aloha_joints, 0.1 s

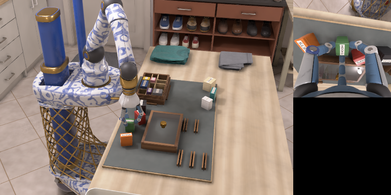R joints 31 25 -25 108 14 49 -131, 326 -342 69, 0 -1 -100, 38 92 -1, 40, tips 0 -28 147, 25 15 147, -24 14 148. Torso joints 496. Base. Camera 641 -1584 1038, -16 82 -55, 98 19 0
[0.545, 0.444, -0.443, 1.893, 0.237, 0.852, -2.283, 0.28, 0.000, -0.028, 0.147, 0.025, 0.015, 0.147, -0.024, 0.014, 0.148, 0.496, 0.000, 0.000, 0.000]

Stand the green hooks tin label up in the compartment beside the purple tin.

[0.545, 0.444, -0.444, 1.893, 0.237, 0.852, -2.283, 0.16, 0.000, -0.023, 0.145, 0.018, 0.010, 0.144, -0.017, 0.010, 0.145, 0.496, 0.000, 0.000, 0.000]
